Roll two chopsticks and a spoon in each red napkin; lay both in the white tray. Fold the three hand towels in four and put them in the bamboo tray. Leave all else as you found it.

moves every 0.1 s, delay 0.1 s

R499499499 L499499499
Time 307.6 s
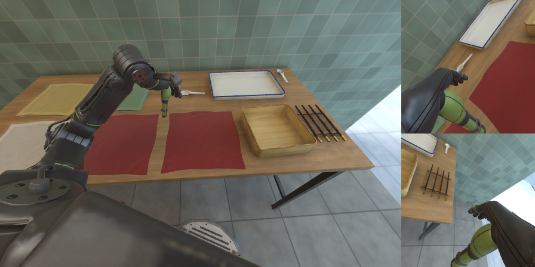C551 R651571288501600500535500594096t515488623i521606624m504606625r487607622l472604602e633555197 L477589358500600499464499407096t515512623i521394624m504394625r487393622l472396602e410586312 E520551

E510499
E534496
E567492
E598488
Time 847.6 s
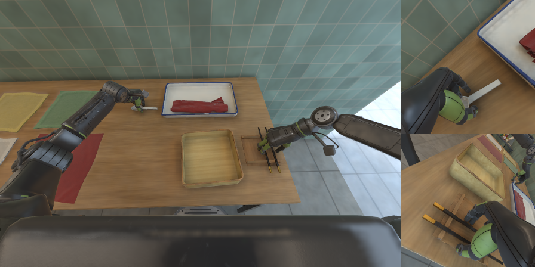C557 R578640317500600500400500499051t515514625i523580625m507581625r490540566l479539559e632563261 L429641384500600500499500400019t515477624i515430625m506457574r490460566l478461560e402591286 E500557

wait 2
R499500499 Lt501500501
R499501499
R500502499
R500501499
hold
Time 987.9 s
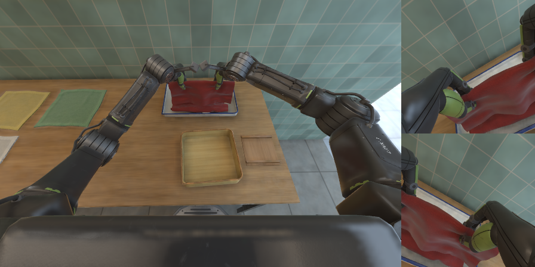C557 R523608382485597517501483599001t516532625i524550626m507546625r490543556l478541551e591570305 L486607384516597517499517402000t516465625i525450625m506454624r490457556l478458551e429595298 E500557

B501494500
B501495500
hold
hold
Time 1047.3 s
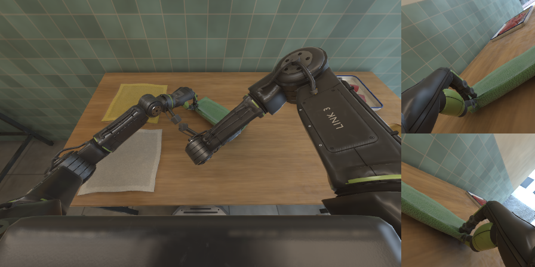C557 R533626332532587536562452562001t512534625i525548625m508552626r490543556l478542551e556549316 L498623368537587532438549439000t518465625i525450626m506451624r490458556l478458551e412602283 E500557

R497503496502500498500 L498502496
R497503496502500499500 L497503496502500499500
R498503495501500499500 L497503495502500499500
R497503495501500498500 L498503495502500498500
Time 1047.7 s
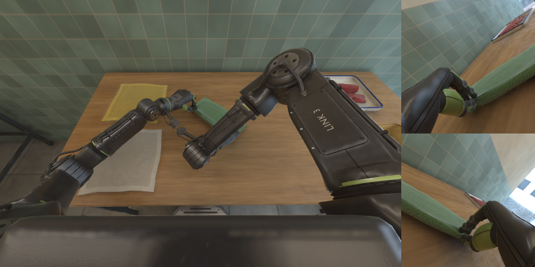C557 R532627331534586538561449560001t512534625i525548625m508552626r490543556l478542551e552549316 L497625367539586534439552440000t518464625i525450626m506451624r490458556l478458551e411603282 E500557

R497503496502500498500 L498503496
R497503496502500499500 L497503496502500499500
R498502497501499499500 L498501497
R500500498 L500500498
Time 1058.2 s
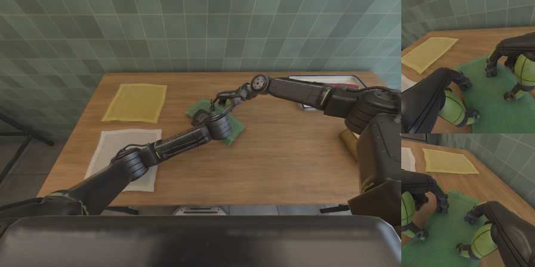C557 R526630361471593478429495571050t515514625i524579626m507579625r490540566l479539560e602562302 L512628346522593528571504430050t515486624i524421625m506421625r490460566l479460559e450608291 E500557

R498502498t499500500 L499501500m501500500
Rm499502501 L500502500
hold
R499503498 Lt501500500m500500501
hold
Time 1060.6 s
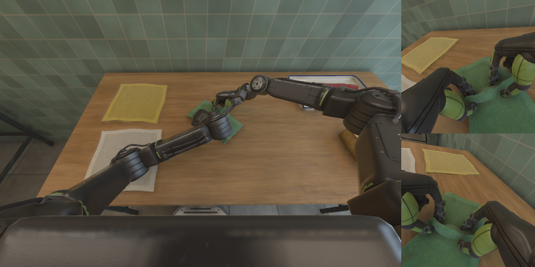C557 R525631361471593478429495571021t515522625i524552626m506563625r490540566l479539560e601563302 L512629347522593529571505430013t516469624i524444626m507438625r490460566l479460559e450608291 E500557

Rm500495500 Lt499495500i500507499m500505500
R501504497m500496500 L500502499t500493499i499507498m500499500
Rm500495500 Lt500496499i499505499m499500500
Lt500489497i498505498m499504499r500500499
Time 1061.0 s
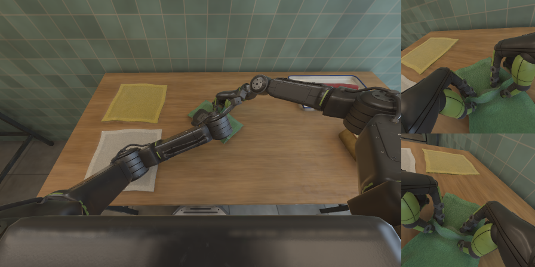C557 R525631361471593478429495571017t515522624i524548625m507559625r490540566l479539560e602563302 L512629347522593529571505430009t515468625i525448626m507439625r490460566l479460559e450608291 E500557

Rm500496501 Lt501482494i497509497m500508498r500500497l500500498
Rm499496501 Lt502477491i497511495m500510496
Rt500505500i499500500m499500500 Lr500500497l501500497
Rt500513498i499497499m499497498r500500499l500500499 Lt502478492r500500497
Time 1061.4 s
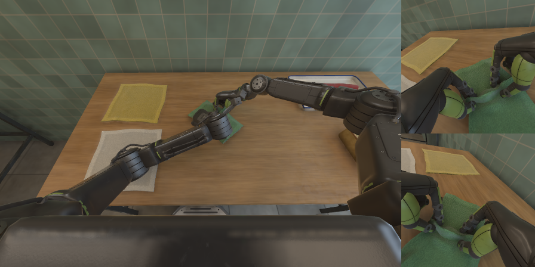C557 R525630361471593478429495571015t515522625i524548625m506555625r490540566l479539560e602563302 L512629347522593529571505430005t516466624i526449626m507443624r490460563l479460557e450608291 E500557

Rt501521495i498493497m500493496r500500497l501500497 Lr500500497l501499498
Rt501523493i497490495m500491496 L500502499r500500497l500500498
Rt501521494m499492497r500500497l501501497 Lr500500497l500500498
Ri496490496r500500497l501500497 Ll500500498
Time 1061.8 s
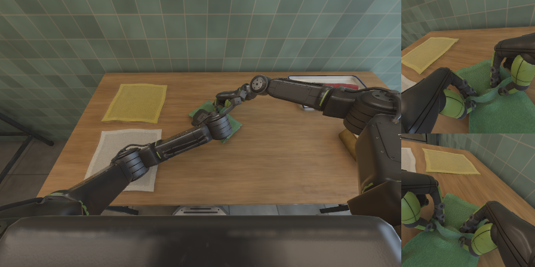C557 R525631361471593478429495570006t516529624i524548625m507552623r490540563l479539557e601563302 L512629347522593529571505430005t516465624i526449626m507442624r490460560l479460554e450608291 E500557

Rr500500497l500500498 Lr500499498l500499498
Rt501520494i496488495m500493497r500500497l500500498 Ll500499498
Rr500500497l500500498 Li495511496
R500504498m500493497l500501498 L500503499r499499499l500499499
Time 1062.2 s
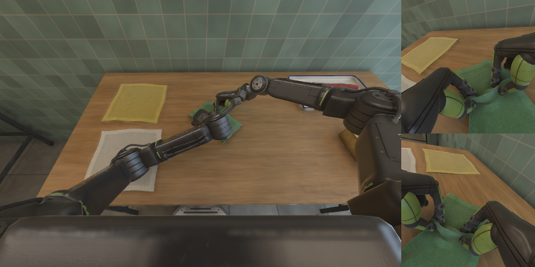C557 R525631361471593478429495571005t516529624i522548625m506551623r490540560l479539554e602563302 L512629347522593529571505430005t516465624i526449626m507443624r491459557l479459552e450608291 E500557

Rt501521493r500501498
Rl500501499 L499502499m499508497r499499499
Rl500501499 Lr500498499
Rr499501499
Rl500501499 Lt502478492
Rm499493497r500501499
Rr500502499
Li496511495
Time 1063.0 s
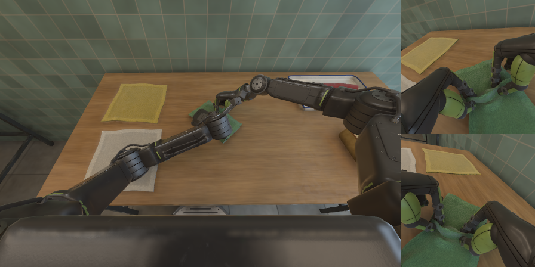C557 R525631361471593478429495571005t516529624i522549625m507550623r490542556l478542551e601563302 L512629347522593529571505430005t515466624i525449626m506443624r490457556l478458551e450608291 E500557

hold
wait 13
R500502498 L499500499
R500499498 L499497499
R500495498 L499494499
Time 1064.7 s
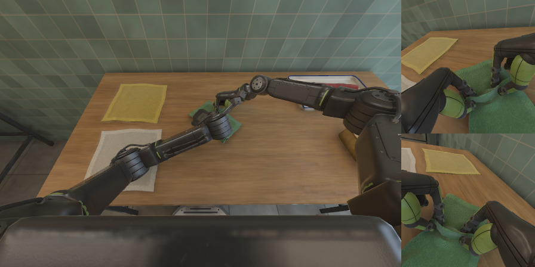C557 R525631361471593478429495571005t515529624i522548625m506550623r490543556l478542551e601562302 L512629347522593529571505430004t515465624i524449626m506443624r490457556l478458551e450608291 E500557

R500492498 L499491499
R500489499 L500488499
R500487499t502522493 L500487499
R499486499 L499486499
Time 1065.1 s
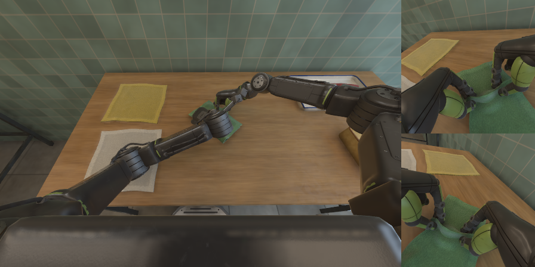C557 R525628360472593477429496570005t515529624i522548625m506549623r490543556l478542551e602561301 L512625347522593528571504430004t515465624i524449626m506444624r490457556l478458551e450607291 E500557

R499485499 L499486499
R499485499m499493497 L499485499
R499486499 L499486499
R499491499 L499491499
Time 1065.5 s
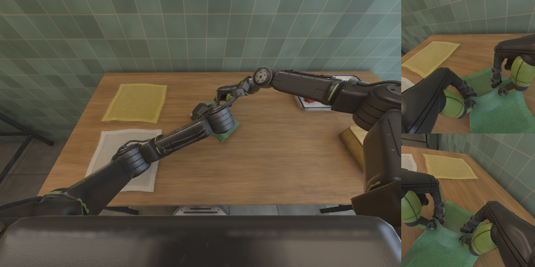C557 R525622360471593477429495570005t515529624i522549625m506549624r490543556l478542551e603558301 L512620347522593528571504430004t515465624i524449626m506444624r490457556l478458551e451605293 E500557

R499496499
hold
hold
hold
Le494491508
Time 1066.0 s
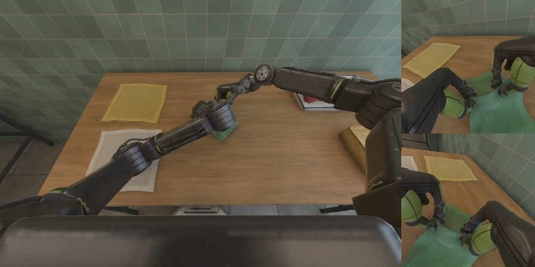C557 R525620360471593477429495570005t515529624i522549625m506549624r490543556l478542551e604557301 L512618347522593528571504430004t515465624i524449626m506444624r490457556l478458551e452605294 E500557

L500499499e488480518
Le486473523
L500499499e487471522
L500499498500501499500e489469521
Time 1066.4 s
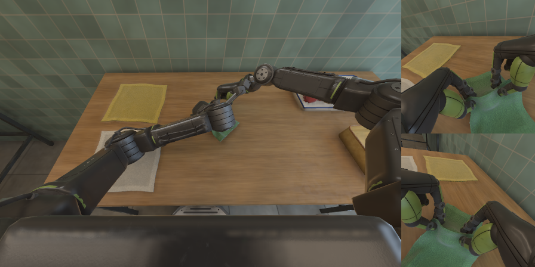C557 R525620360471593477429495570005t515529624i522549625m506549624r490543556l478542551e604557301 L512618347522593529571505430004t515465624i524449626m506444624r490457556l478458551e448598300 E500557

Le490468519
Le494466518
L500499499499500500500e496464517
Le499462515
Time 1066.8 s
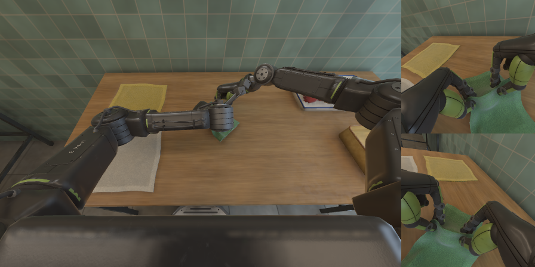C557 R525620360471593477429495570005t515529624i522549625m506549624r490543556l478542551e604557301 L512618347522593529571505430004t515465624i524449626m506444624r490457556l478458551e444583308 E500557

Le500461513
R500494499500501499500 L499494499499501499500e499469509
R501487498500502499500 L497488499499502499500
R502482498501503499500e505486497 L496483500500503500500
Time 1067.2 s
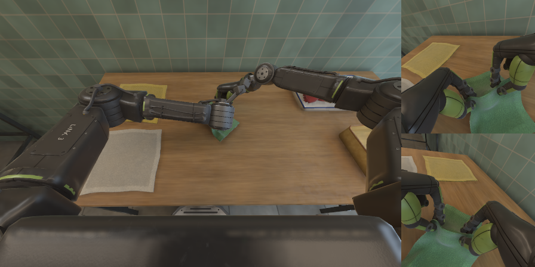C557 R525619360472593478430496571005t515529624i522549625m506549624r490543556l478542551e604556301 L512616347523593529571504430004t515465624i524449626m506444624r490457556l478458551e444568314 E500557

R502481497501503500500e505484498 L495481501500504500500
R501479497500504500500e504484498 L495480501500505500500
R500480496499505499500 L495479500500505500500
R499475497501505500500 L496475500500505500500
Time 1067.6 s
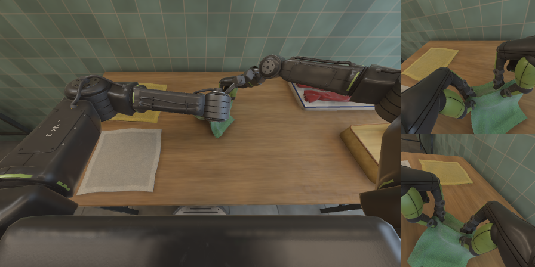C557 R526609359470593480435496576005t515529624i522549625m506549624r490543556l478542551e607547299 L511607347525593527566504425004t515465624i524449626m506444624r490457556l478458551e439562315 E500557

R499478495500506500500 L495477499500506500500
R499477494500507500500 L494478498500507500500
R498481493500508499500 L493481498500507500500
R497484492500508499500 L492485497500508500500
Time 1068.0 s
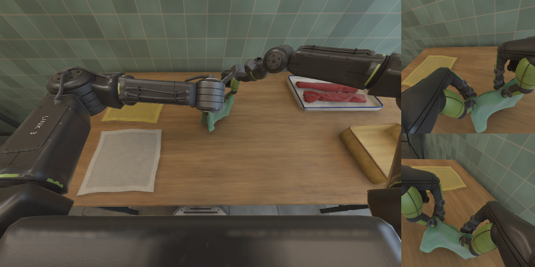C557 R526600357469593483443496582005t515529624i522549625m506549624r490543556l478542551e609540296 L509598347527593524558504419004t516465624i524449626m506445624r490457556l478458551e434557315 E500557

R496486491500508500500 L491487496501509500500e483488497
R495489489500509500500e500480495 L490488495501509500500e481490495
R494490487501509500500 L489489493500509500500e480495494
R493489485501510500500e499481496 L489490491500509500500e479496495
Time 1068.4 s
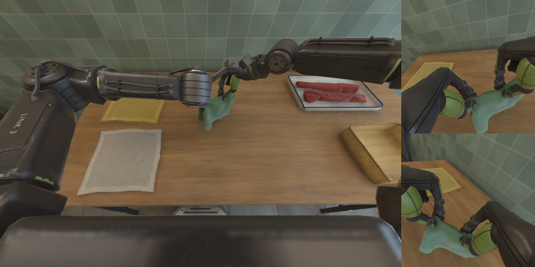C557 R524596353467593486452496588005t514529624i522549625m506549624r490543556l478542551e610534295 L506594345530593521548505412004t516465624i524448626m506445624r490457556l478458551e428554313 E500557

R493491484500510499500e499488496 L489492490500509500500e479495494
R494493483500510499500e499492496 L488493489500509500500
R493490483500509500500e500492497 L489491489500509500500
R493493482500509500500e499495499 L490492489500509500500e480502492
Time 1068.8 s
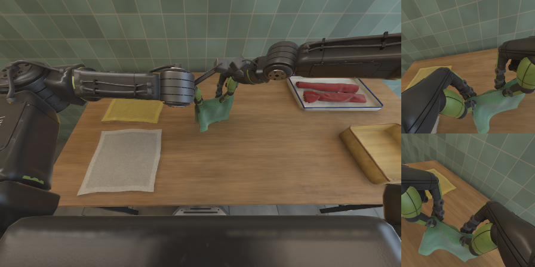C557 R520592346465593492467496594005t514530624i522549625m506550624r490543556l478542551e610526292 L501590341532593516534504406003t516465625i524448626m506446623r490457556l478458551e417551310 E500557

R494492483500509500500 L490492489500508500500e480504491
R494492482500508500500 L490493488500508500500
R494493481500508500500 L491493487499508500500
R494494480499507500500 L492494485499507500500
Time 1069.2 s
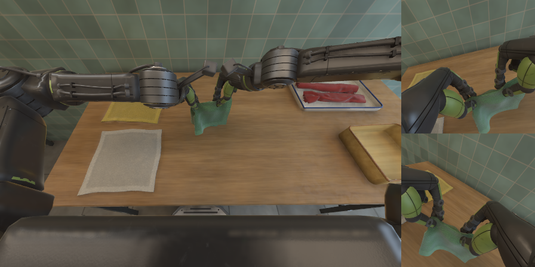C557 R517589338464593496479496598004t514530624i522549625m506550625r490543556l478542551e609525292 L497588335534593511521504402003t517465625i524448626m506446623r490457556l478458551e409552306 E500557

R494494479498507500500 L492494484499506500500
R495495479498507499500 L492494485498506499500
R495495480498506499500 L492494485498506499500
R495495481499505500500 L493495485499506500500
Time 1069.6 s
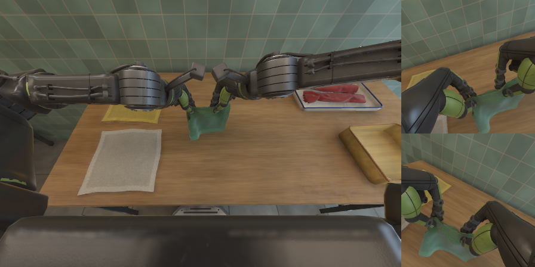C557 R515587330465593497489499599004t513530624i522549625m506550625r490543556l478542551e607523293 L495586329536593506512501401003t517465625i524449626m506446623r490457556l478458551e403551302 E500557

R496496481499505500500e492493502 L494495486499506500500
R498497486499504500500e493492501 L496497490
Re498497500 L498498495499501500500
R500500498
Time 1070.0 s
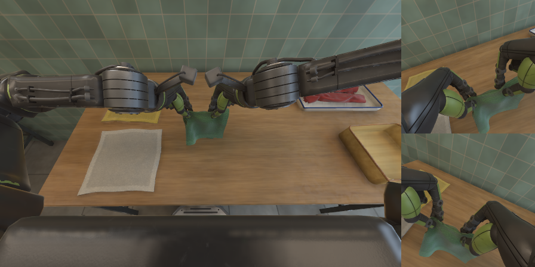C557 R514586325464593499494499600004t513530624i522549625m506550625r490543556l478542551e606520294 L493585325536593503507500400003t517465625i524449626m506446623r490457556l478458551e401551301 E500557

hold
hold
R501499499
hold
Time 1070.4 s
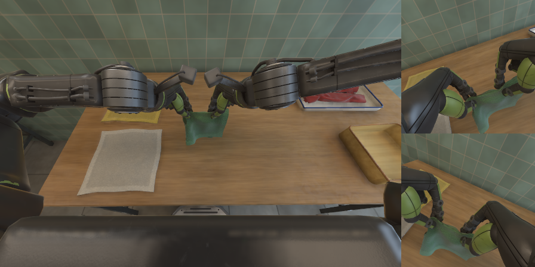C557 R513586324464593498494500600004t513530624i522549625m506550625r490543556l478542551e605520294 L493585325536593502506499400003t517465625i524449626m506446623r490457556l478458551e401551300 E500557

B500499500
B499495500
B497489500
B496483500
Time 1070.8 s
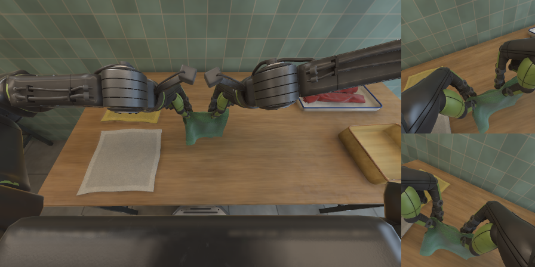C557 R514586324464593498494500600004t513530624i522549625m506550625r490543556l478542551e606520293 L493585324537593502506499400003t517465625i524449626m506446623r490457556l478458551e402551300 E500557

B494478500
B493473500
B492468499
B491463499
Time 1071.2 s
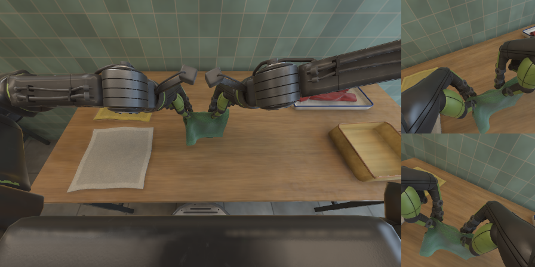C557 R514586324464593498494500600004t513530624i522549625m506550625r490543556l478542551e604520294 L493585324536593502506500400003t517465625i524449626m506446623r490457556l478458551e399551301 E500557

B489458500
B488454500
B487450500
B486447499
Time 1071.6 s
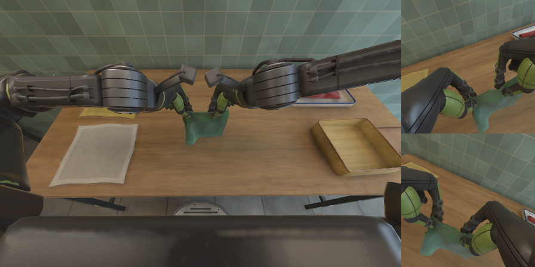C557 R514586324464593498494500600004t513530624i522549625m506550625r490543556l478542551e606520294 L493585324536593502506500400003t517465625i524449626m506446623r490457556l478458551e401551300 E500557

B485443500
L500499500 B485441500
B484438500
B484436499
